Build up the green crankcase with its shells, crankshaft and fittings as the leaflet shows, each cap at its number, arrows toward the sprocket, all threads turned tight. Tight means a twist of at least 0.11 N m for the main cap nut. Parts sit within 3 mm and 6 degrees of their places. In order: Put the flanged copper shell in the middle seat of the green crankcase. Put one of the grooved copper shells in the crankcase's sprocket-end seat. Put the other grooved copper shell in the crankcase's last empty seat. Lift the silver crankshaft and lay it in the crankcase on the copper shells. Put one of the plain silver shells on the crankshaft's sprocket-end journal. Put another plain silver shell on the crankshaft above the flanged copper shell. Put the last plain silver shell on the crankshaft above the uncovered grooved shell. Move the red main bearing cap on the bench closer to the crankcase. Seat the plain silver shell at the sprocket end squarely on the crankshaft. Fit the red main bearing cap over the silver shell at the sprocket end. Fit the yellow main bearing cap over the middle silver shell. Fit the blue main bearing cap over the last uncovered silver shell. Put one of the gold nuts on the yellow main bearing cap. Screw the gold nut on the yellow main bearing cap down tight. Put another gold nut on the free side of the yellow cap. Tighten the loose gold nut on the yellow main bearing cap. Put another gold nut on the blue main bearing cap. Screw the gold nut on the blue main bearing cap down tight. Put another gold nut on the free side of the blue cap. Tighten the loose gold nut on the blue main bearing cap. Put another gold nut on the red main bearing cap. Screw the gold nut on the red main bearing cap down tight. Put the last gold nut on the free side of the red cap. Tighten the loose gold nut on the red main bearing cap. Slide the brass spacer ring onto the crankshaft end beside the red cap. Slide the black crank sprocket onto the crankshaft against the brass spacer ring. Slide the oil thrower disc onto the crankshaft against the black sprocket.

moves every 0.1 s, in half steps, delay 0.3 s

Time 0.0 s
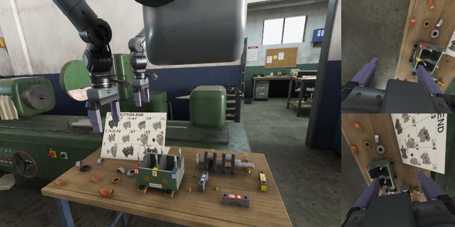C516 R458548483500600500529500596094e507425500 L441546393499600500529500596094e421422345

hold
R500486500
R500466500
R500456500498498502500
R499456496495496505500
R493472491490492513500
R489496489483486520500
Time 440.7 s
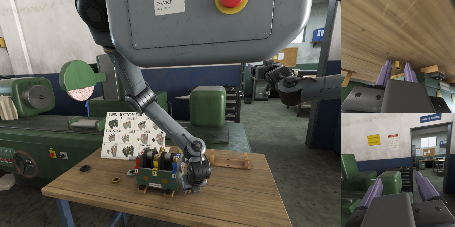C516 R601505464512481597599490486080e643510343 L512636420488582556402500479033e466529422

hold
hold
hold
hold
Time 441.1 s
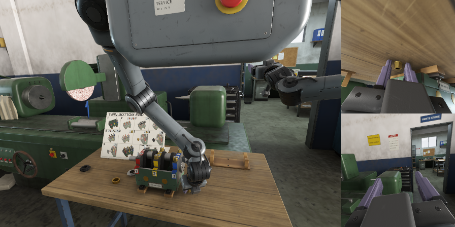C516 R601505464512481597599490486080e643510343 L512636420488582556402500479024e466529422

hold
Le490502499
Le478504495
Le476506495
L500498500e478504495
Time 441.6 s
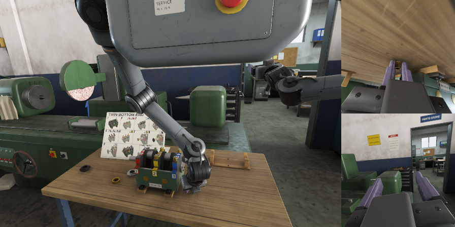C516 R601505464512481597598490486080e643510343 L512636420488582556402500479016e465529422

L503486494e478502497
L502470484
L503448476
L504430470
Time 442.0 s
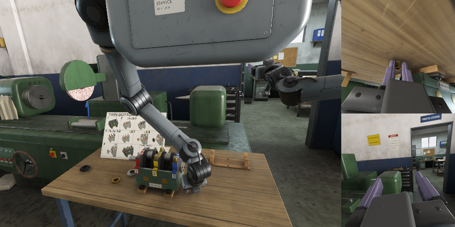C516 R601504464512481597599490486080e643509343 L512635420487582556402499479016e461530421

L498418467500498500500
L490412466500494500500
L477410477500490500500
L463412489500488500500
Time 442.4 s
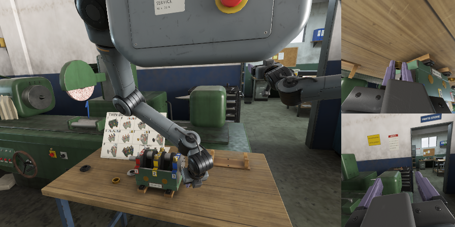C516 R601505464512481597599490486080e643509343 L512620413488582555402500479016e451531419

L447422505500486500500e421490484
L433432518500482502500e418478491
L422446528500480502500e416472491
L416460538500478500500e417466489
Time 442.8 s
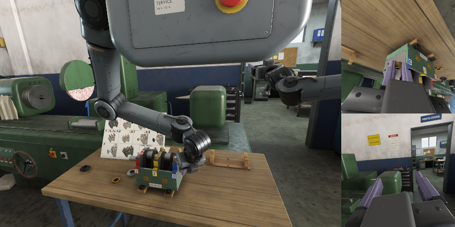C516 R601505464512481597599490486080e643509343 L504601410484583553405500470016e434531414

L413472545502478500500
L415478549502478500500
L417482552502478500500
L415486549502478502500
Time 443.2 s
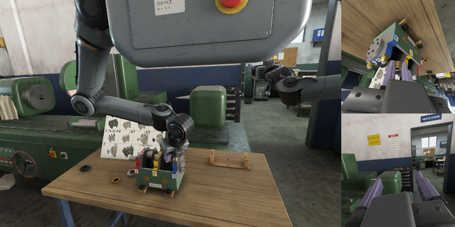C516 R601505464512481597599490486080e643509343 L487592418475583549411500455016e416523411

L415488549502478502500
L417490550502478500500
L428496543502482500500
L445504533502488502500
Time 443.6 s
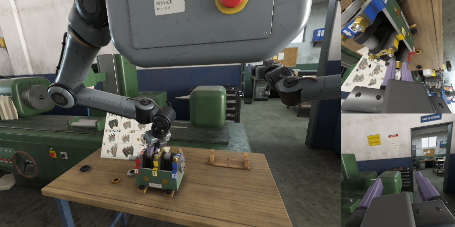C516 R601505464512481597599490486080e643509343 L470589428467583545418499442016e404516408

L469514520502492502500
L489522509
L500516500
L502506500
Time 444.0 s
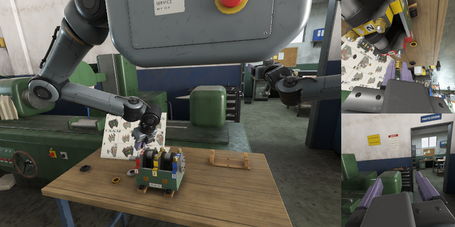C516 R601505464512481597599490486080e643509343 L455589437461582542427499432016e394509401

hold
hold
L500500498
L500504500
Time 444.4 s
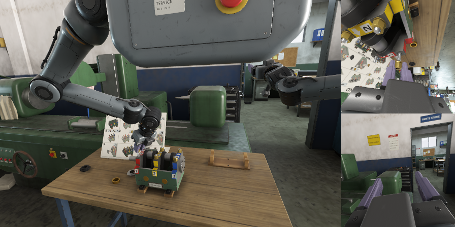C516 R601505464512481597598490486080e643509343 L455591437461582542427500432016e395509402

L500506500
L500508500
L500510500
L500510500
L500508500
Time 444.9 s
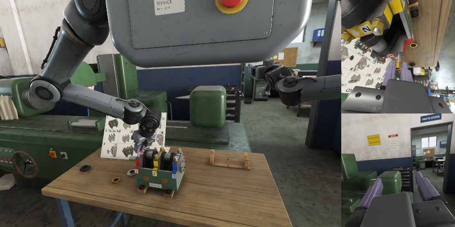C516 R601505464512481597599490486080e643510343 L455592437461582542427500432016e395509402

L500510500
L500510500
L500508500
L500508500
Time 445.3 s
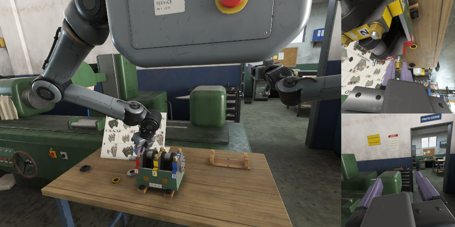C516 R601505464512481597599490486080e643510343 L455595437461582542427500432016e396510403

L500506500
hold
hold
L502500500500500500510
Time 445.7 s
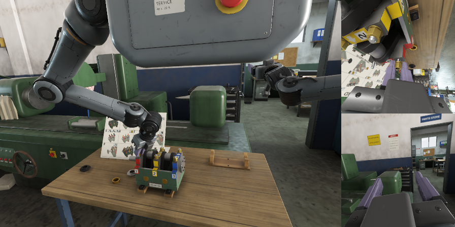C516 R601505464512481597599490486080e643510343 L455596437460582542427499432016e396510404

L502500500500500500509
hold
hold
hold
hold
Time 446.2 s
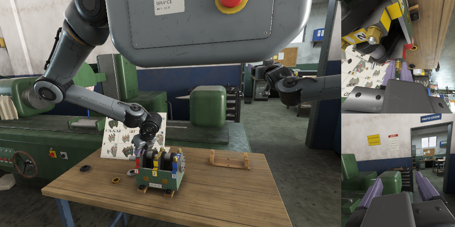C516 R601505464512481597599490486080e643510343 L455597437460582542427499432016e396510404

L500500500501496494500
L500502500500482484500
L500502498499470474500
L503502496500464470500
